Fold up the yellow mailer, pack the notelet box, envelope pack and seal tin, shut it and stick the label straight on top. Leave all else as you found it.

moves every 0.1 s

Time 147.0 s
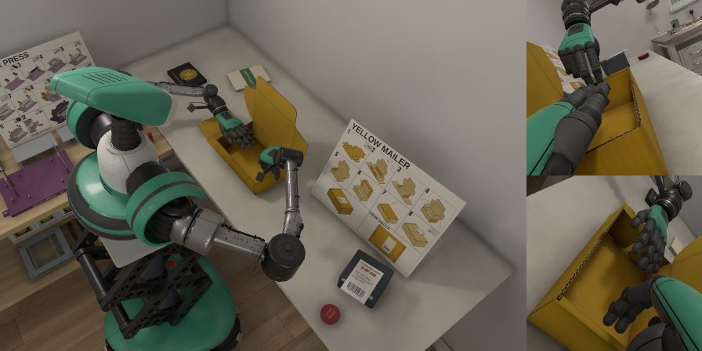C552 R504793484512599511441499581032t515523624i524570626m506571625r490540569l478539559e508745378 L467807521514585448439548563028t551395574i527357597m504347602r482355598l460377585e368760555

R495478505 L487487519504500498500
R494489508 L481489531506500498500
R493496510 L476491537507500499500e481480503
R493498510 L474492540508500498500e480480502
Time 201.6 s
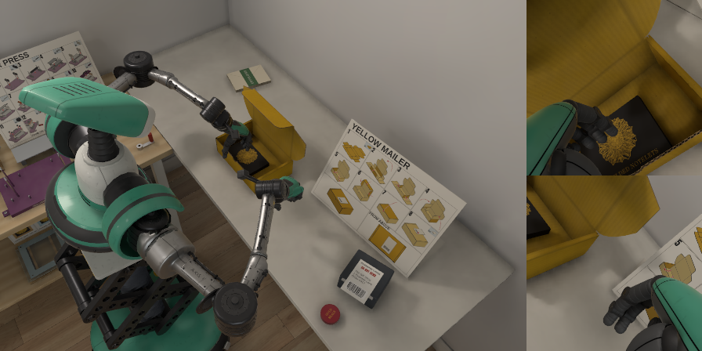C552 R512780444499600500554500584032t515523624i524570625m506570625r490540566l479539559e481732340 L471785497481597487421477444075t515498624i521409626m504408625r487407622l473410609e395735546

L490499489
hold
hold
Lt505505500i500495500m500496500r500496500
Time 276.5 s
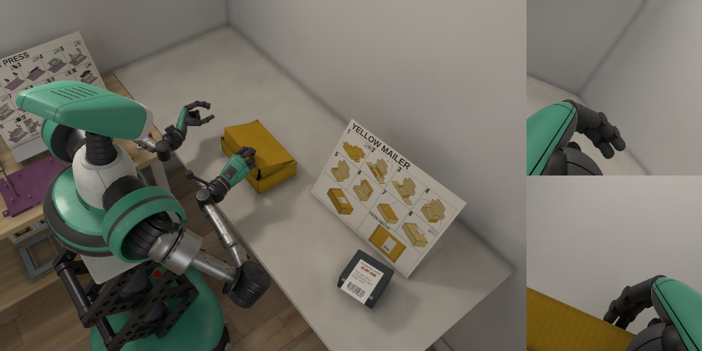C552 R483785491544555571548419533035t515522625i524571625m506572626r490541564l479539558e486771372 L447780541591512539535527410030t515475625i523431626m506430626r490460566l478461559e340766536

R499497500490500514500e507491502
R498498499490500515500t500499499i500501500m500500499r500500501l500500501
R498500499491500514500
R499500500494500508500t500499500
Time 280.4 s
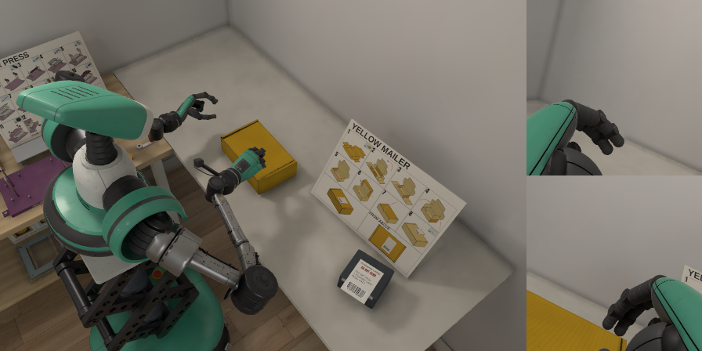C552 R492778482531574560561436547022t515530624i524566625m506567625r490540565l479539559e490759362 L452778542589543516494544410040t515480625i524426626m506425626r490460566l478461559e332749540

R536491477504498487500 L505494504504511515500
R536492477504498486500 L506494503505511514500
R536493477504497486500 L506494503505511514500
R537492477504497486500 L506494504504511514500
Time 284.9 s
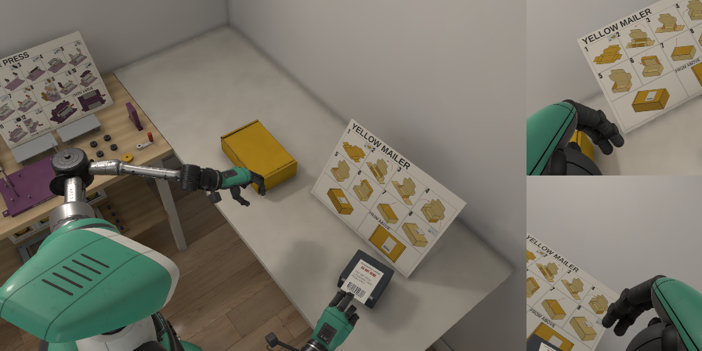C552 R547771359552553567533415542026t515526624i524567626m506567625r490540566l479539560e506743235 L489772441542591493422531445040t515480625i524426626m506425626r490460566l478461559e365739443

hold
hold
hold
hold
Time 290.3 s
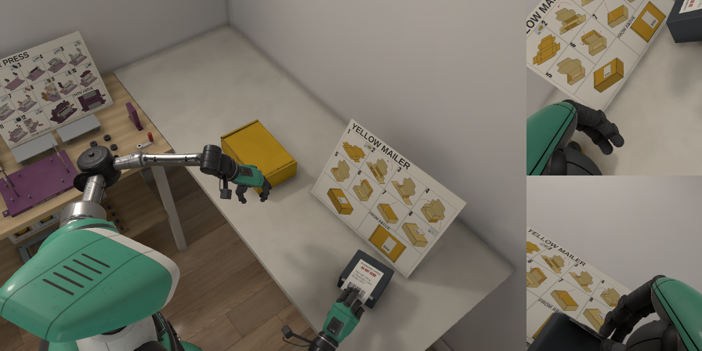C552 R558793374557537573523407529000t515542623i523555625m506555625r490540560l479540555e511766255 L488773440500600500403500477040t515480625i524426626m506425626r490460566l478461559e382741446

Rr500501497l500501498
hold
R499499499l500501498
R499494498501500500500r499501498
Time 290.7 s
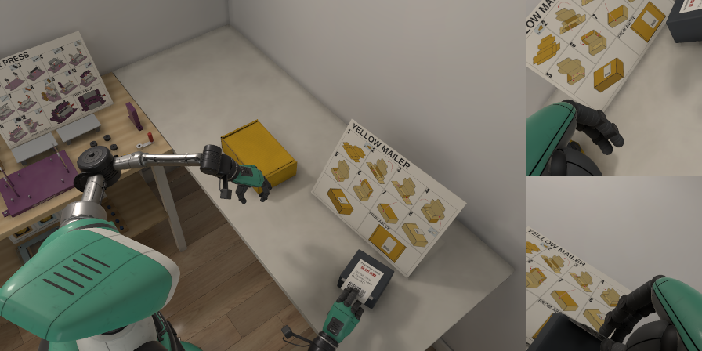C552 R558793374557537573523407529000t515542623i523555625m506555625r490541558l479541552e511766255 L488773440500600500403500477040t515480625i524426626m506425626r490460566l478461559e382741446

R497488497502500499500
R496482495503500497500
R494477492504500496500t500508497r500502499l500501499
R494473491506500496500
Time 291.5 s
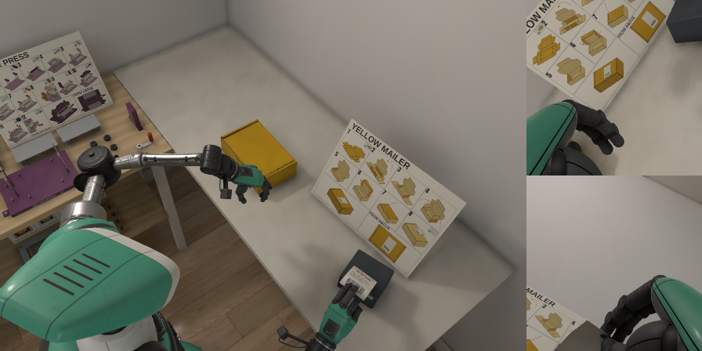C552 R553772368560518578511402514000t515543623i523555625m506553625r490543555l478542551e510761249 L488773440500600500403500477040t515480625i524426626m506425626r490460566l478461559e382741446

hold
hold
hold
B501502500
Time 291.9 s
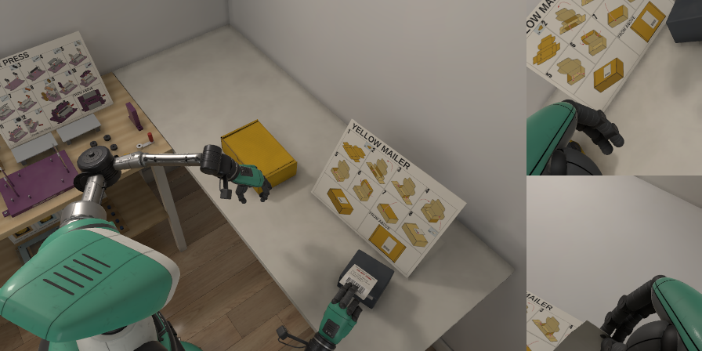C552 R553771368560518578511402514000t515543623i523555625m506553625r490543555l478542551e510760248 L489773440500600500403500477040t515480625i524426626m506425626r490460566l478461559e382741446

B503508500
Rt499507498 B506518500
B510528500
B514537499
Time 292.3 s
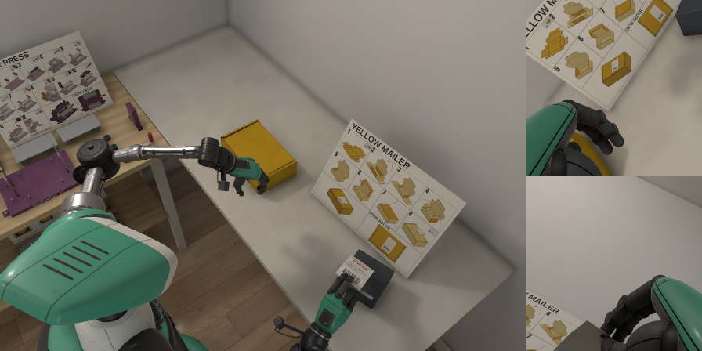C552 R551771377560518578511402514000t515543623i523555625m506554625r490543555l478542551e508760255 L486772449500600501403500477040t515480625i524426626m506425626r490460566l478461559e380741453

B516544499
B518551500
B521556500
B522560499
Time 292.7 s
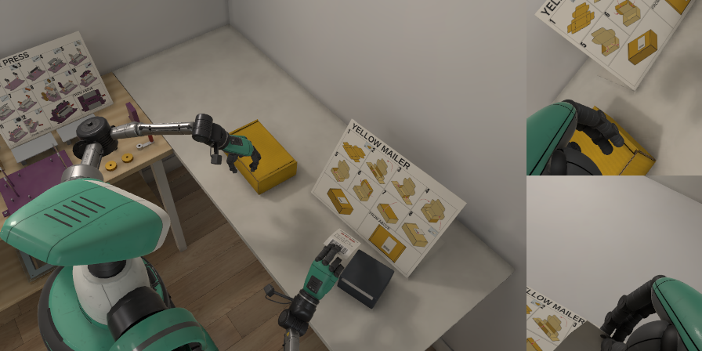C552 R544771400561518578511402514000t515543624i523555625m506554625r490543555l478542551e502760277 L480772472500600501403500478040t515480625i524426626m506425626r490460566l478461559e374741475

B523563499
B524565499
B524564499
B522562500
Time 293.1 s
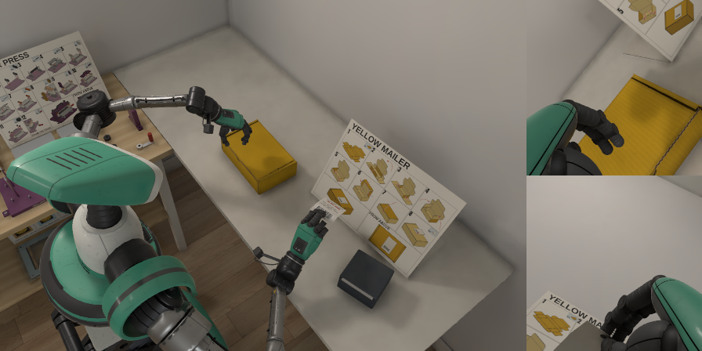C552 R537771429561518577511402514000t515543624i523555625m506554625r490543555l478542551e494760305 L472773501500600500402500478040t515480625i524426626m506425626r490460566l478461559e367741504

B521558500
B519553499
B517547499
B514540500
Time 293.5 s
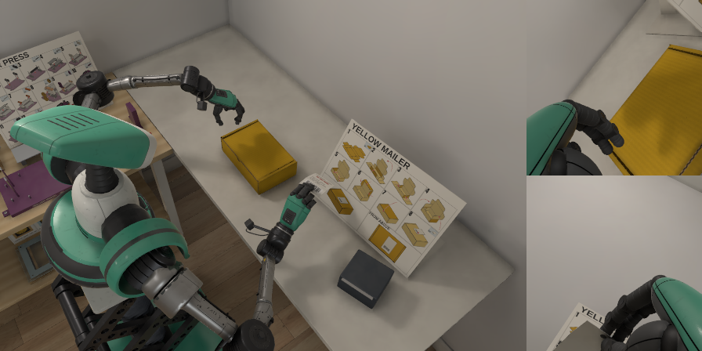C552 R531771451561518577511402514000t515543624i523555625m506554625r490543555l478542551e487760329 L466773523500600500402500478040t515480625i524426626m506425626r490460566l478461559e360741528

B512531500
B508522500
B505512500
hold
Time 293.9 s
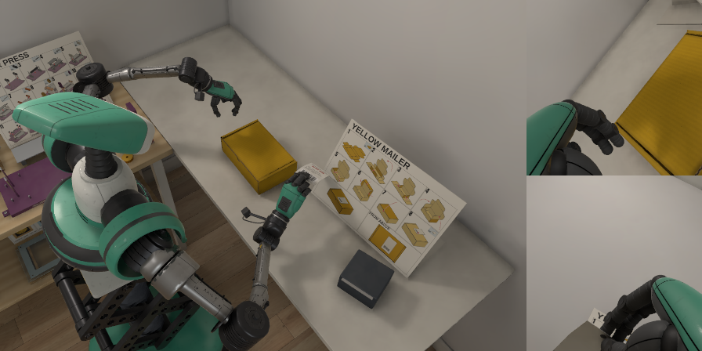C552 R528771460561518577511402514000t515543624i523555625m506554625r490543555l478542551e485760339 L464773532500600500402500478040t515480625i524426626m506425626r490460566l478461559e358741538

hold
hold
hold
hold
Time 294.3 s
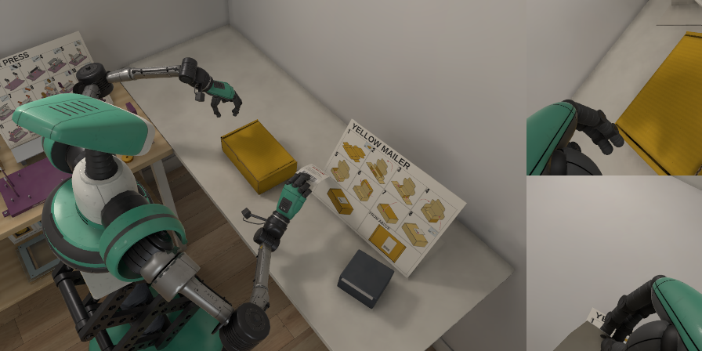C552 R529771459561518577511402514000t515543624i523555625m506554625r490543555l478542551e485760339 L464773531500600500402500478040t515480625i524426626m506425626r490460566l478461559e358741538

R485499513500503500500 L502500503501508500500
R470499523500505501500 L505500503501515499500
R463499528499506501500 L506500504501518499500
R463499529499507500500 L506500505501518499500
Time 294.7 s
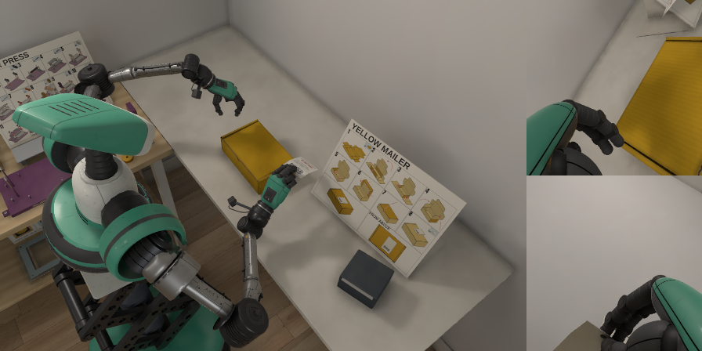C552 R517771468566519572513402514000t515543624i523555625m506554625r490543555l478542551e484767345 L467773533501600502400501499040t515480625i524426626m506425626r490460566l478461559e359741538

R464499530499507500500e495526532 L506500506502518499500
R464499529499506501500e494525534 L506500505502519499500
R464498528499506501500e490525536 L506500504501519499500
R464499528499506501500e486525538 L505500504501518499500
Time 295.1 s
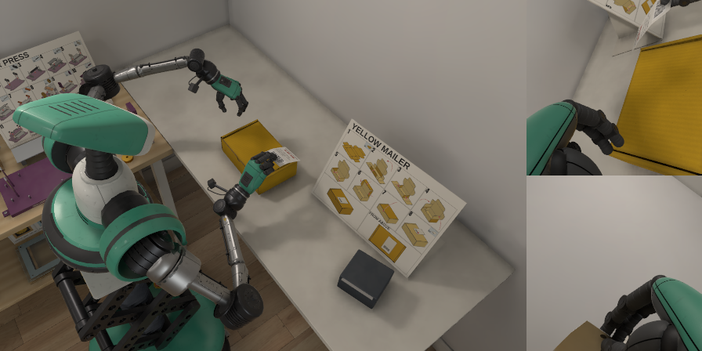C552 R502771481573521565516402514000t515543624i523555625m506554625r490543555l478542551e481779360 L469773535503600503404502527040t515480625i524426626m506425626r490460566l478461559e363742538

R464498529500506500500e483523541 L505499505502518499500
R464499529500506500500e481521542 L506500505502518500500
R465500528499506501500t498507497e479518542 L506500505502518500500
R468501527499506501500 L506500504501518499500
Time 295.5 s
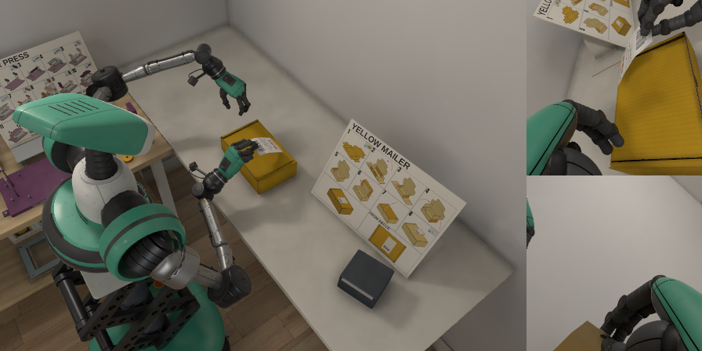C552 R487771493579522558518402513000t515543623i523555625m506553625r490543555l478542551e473788378 L472773537505600505415502552040t515480625i524426626m506425626r490460566l478461559e369743538

R477505523499504501500 L505500504501516499500
R487510519498503501500 L504500504501515500500
R500515514498502502500 L504500503502513500500
R508518510499500502500 L504500502501511500500
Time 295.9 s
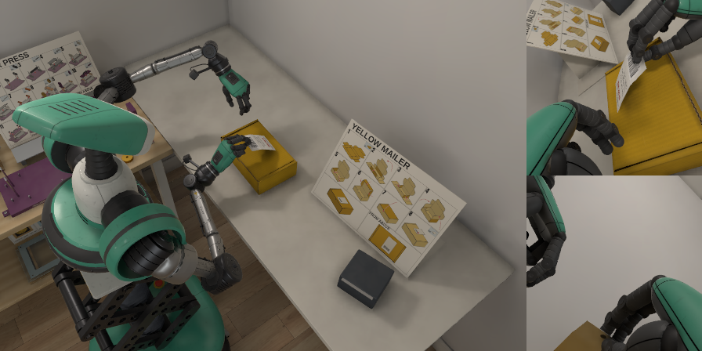C552 R484777501581525554521403514000t514543623i523555625m506553625r490543555l478542551e466791389 L474773539507600505428502569040t515480625i524426626m506425626r490460566l478461559e376744537

R508512505 L503500501501506500500
R503504501500500501500 L501500500500502500500
hold
hold
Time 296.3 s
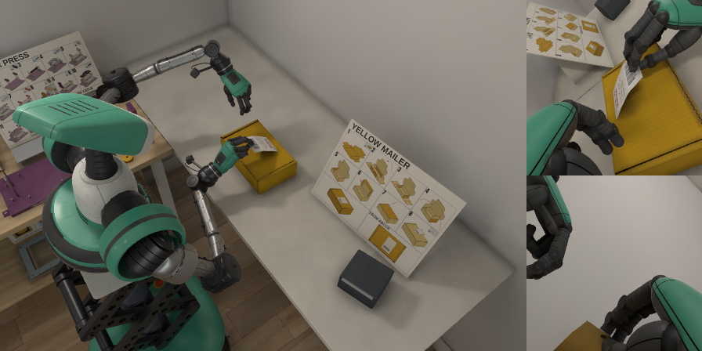C552 R485779501580526554521403514000t514543623i523555625m506553625r490543555l478542551e466791389 L474773539507600505431502572040t515480625i524426626m506425626r490460566l478461559e378744537

hold
hold
R502502500499500501500 L509501493
R504504501 L517503486500501500500
R504506501499499501500 L521504482
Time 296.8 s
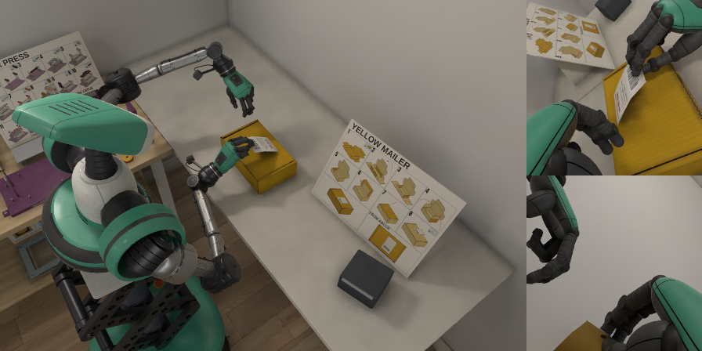C552 R486780502580527554522404515000t514543623i523555625m506553625r490543555l478542551e466791389 L478774536507600504431502572040t515480625i524426626m506425626r490460566l478461559e382745536

R503506500499499502500 L522504481
R501506499498500503500 L522503479e517499495
R499506499498500503500 L521503478e516499495
R497506499497500504500 L519505476e515501495
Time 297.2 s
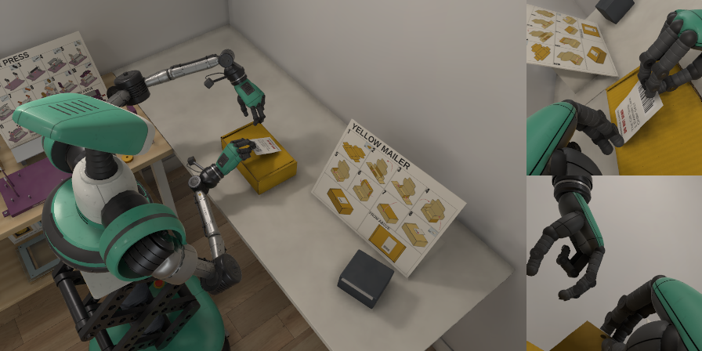C552 R487783502579531553526405517000t514543623i523555625m506553625r490543555l478542551e465791389 L487775527507600504431501572040t515480625i524426626m506425626r490460566l478461559e389745534

R497507499495500506500 L517507475
R498505499495500508500 L516506476
R499505499495500508500 L515507478
R499505499494500508500e500500499 L513507480
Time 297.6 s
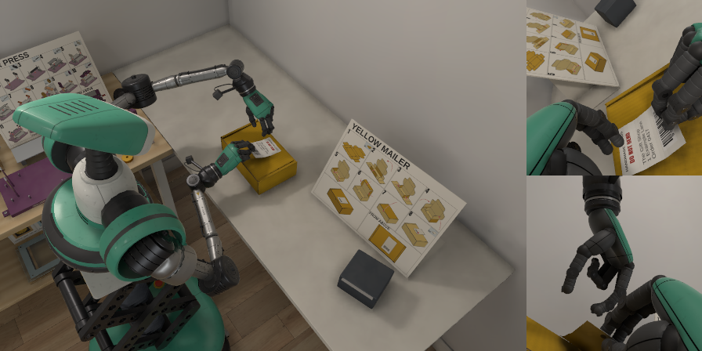C552 R486786501575541551534409523000t514543623i523555625m506553625r490543555l478542551e464793388 L493778518507600505431501572040t515480625i524426626m506425626r490460566l478461559e395746531

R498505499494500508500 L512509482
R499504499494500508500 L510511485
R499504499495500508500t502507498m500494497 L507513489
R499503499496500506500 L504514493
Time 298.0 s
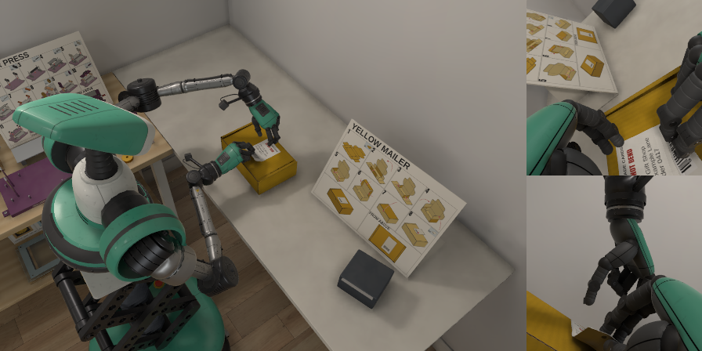C552 R485789501569556547546417531000t512543623i523555625m506553625r490543555l478542551e463793388 L499783510507600505431501572040t515480625i524426626m506425626r490460566l478461559e399748529

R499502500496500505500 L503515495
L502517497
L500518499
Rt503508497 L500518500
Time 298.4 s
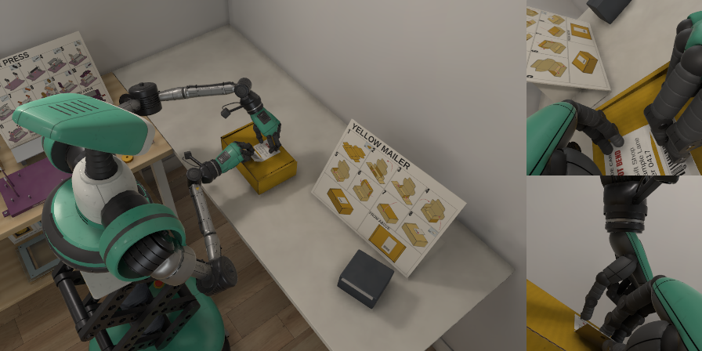C552 R485789501566560545550420534000t513542623i523554625m507553625r490543555l478542551e463793388 L499790509507600504431501572040t515480625i524426626m506425626r490460566l478461559e399752527

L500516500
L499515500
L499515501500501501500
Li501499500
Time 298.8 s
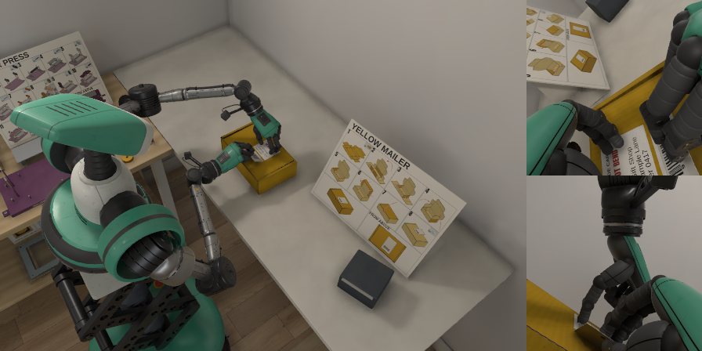C552 R485790500566560545550420534000t514542623i523554625m507553625r490543555l478542551e463793388 L500791509508600505431502573041t515482624i523426625m506425626r490460566l478461559e399752527

hold
Rt502506498i500498500m499496498
R501498500t501502499i500499500m500498499 Lt500498500
R500497500t500499500i500501500m500501500
R500496500t500499500i500502500m500502500
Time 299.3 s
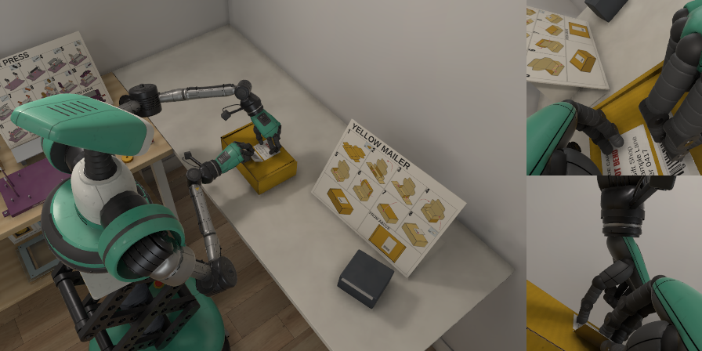C552 R485789500566560545550420534000t514540624i523554625m507554625r490543555l478542551e463793388 L500791509507600505431501573041t515482624i523426625m506425626r490460566l478461559e399752527

R499496500t499499500i500503500m500503500
R499495500t499499499i500503500m500503500 Lt500497500i501499500
R497495499t499495499i500506500m500506500r500499501l500499501
R492495495500500501500t500492499i500507500m500507500r500499502l501497503 Li501499501
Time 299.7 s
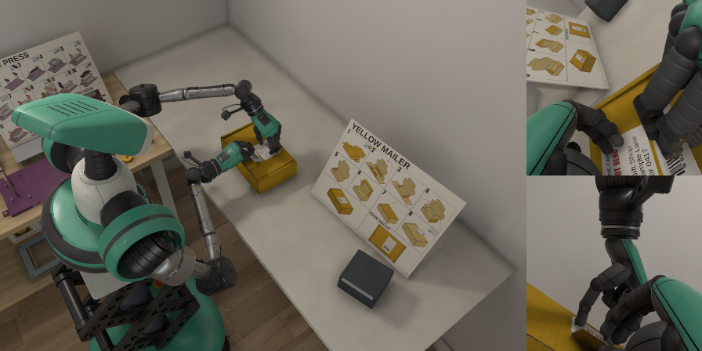C552 R484788500566560544550420534008t514535624i523559625m507558625r490543556l478542551e463793388 L500791509507600505431501573041t515482624i524426625m506425626r490460566l478461559e399752527

R486494491499500502500t500493499i500504500r500498506l501497504
R481494488499500502500t501495499i500502500r500499504l501499505 Lt499496500i499500500m500502499
R479493487499499502500r500499507l500500503e497503494 Lt496492499i498502500m500504499r500500498l500500498
R483493485498497502500t500499500i500501501r500499505l500500502e501501489 Lt495491499i498503500m500504499r500500497l501500497
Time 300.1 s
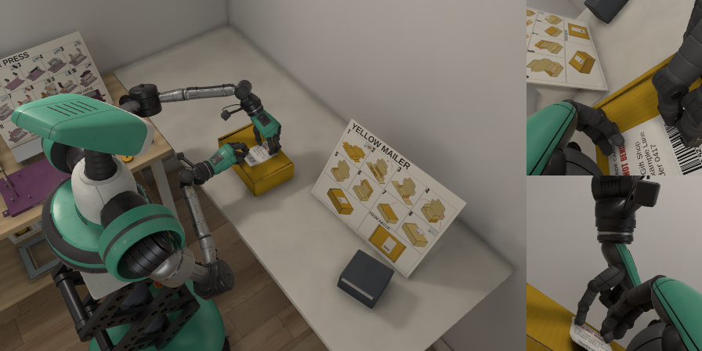C552 R478786496565562544551422535021t515527624i523563625m507563625r490541562l479539556e461795386 L499791508507600505432501573039t520480624i524425625m506427625r490460565l478461559e399752527

R495496485498495502500t500502501r500499503l500500502e507499482 Lr500500497
R507496482498490503500r500500502 Lt496494500r500500497l501499497
R516494479498486502500r500500501l501500502 Lt497496500i500503500m500499500r500500497
R522491476499483502500t500501500 Lt497498500m500498501
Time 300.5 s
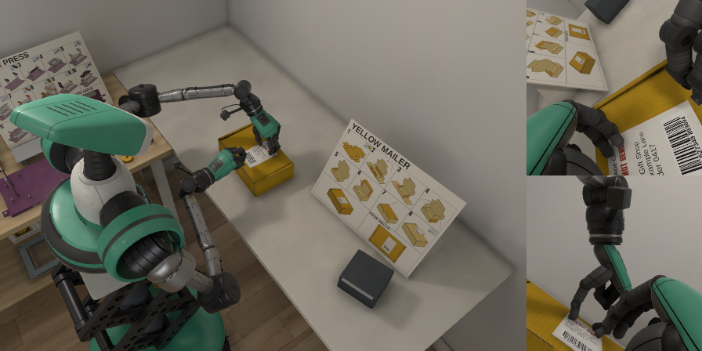C552 R478784487556565551548424544020t515529625i523564626m507563625r490540566l479539558e467792373 L499791508507600504432502573036t519479624i524425625m506430624r490460561l479460555e399752527

R524491475499482502500 Li500502500r500499499
R526491474498482502500e532458444 Lt496499500m500498500r500499500l500500501
R529492473497483502500e528449445 Lt496499500i500501500r500499501
R533492471497483502500e521443445 Lm500499500r500500502l500500502
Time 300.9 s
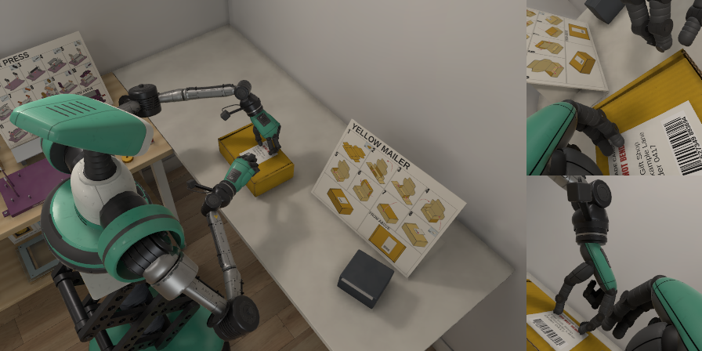C552 R486780477542567561537426556019t515529625i523564626m507563625r490540566l479539559e480775349 L499791508507600504431502573038t519479624i524426625m506427625r490459561l479460555e399752527

R536493469496484503500e513439448 Lt496500500r500500502
R538494468495484503500e506438455 Lr500500502l500501502
R538494469495485502500 Lt496498500
R528496478496490502500 Lt496496500i499502500m500501500r500500499l501500500
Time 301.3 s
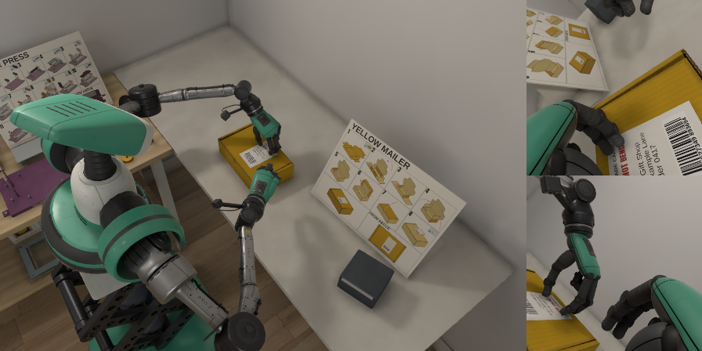C552 R501776462523573564523432569019t515529625i523564626m507563625r490540566l479539559e483750330 L499791508507600504431502573038t519480624i524426625m506427625r490459564l478461557e399752527

R516498489498495501500 Lt496495500m500502500r500500498l500499498
R510500496499497501500 Lr500500497
R509500496499497501500 Ll500499498
R509500496499497501500 Lt497497500i500502500m500499500r500499499
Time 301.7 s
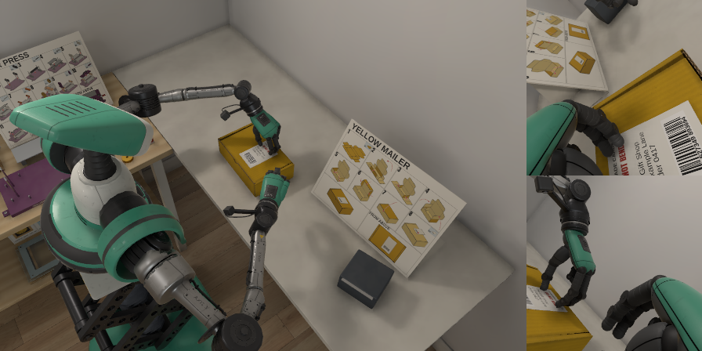C552 R505775458518574564519433572019t515529625i523564626m507563625r490540566l479539559e482743327 L499791508507600504431502573037t519479624i524426625m506428625r490459561l478460555e399752527

R509501495498497500500 Lt496498500l501500500
R509501496498497500500 Lt496499500i500501500r500500501
R510500496499497501500 Lm500499500r500501502l500501502
R508500496499497501500 Lt496500500
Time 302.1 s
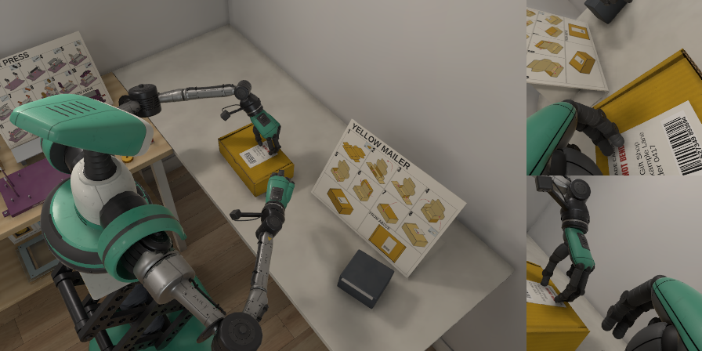C552 R508775455515576564516435574019t515529625i523564626m507563625r490540566l479539559e482739326 L499791508507600505431502573038t519480624i524426625m506427625r490459562l479460556e399752527

R508500496499497501500 Lr500500502l500501502
R509500495 Lt496498500
R507500497499499500500 Lt497495500i499502500m500502499r500500499l500500499
Lt497494500i499503500r500500497l501499498
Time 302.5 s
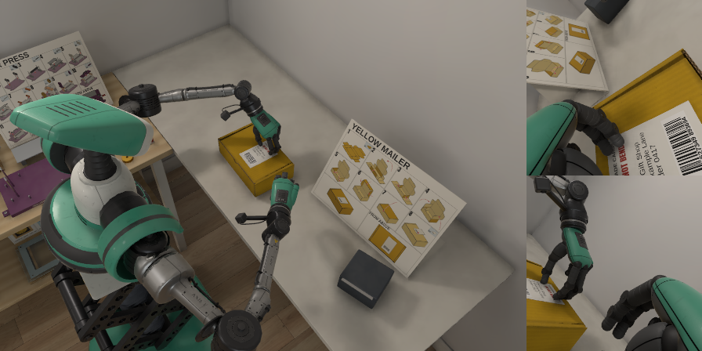C552 R511774452513576564514435575019t515529625i523564626m507563625r490540566l479539559e482734325 L499791508507600505431502573038t519480624i524426625m506427625r490459563l479461557e399752527

Lt497493500l501499498
Lt497494500r499500497l500499498
Lt497496500r499499498
Lt496498500i500502500m500499501
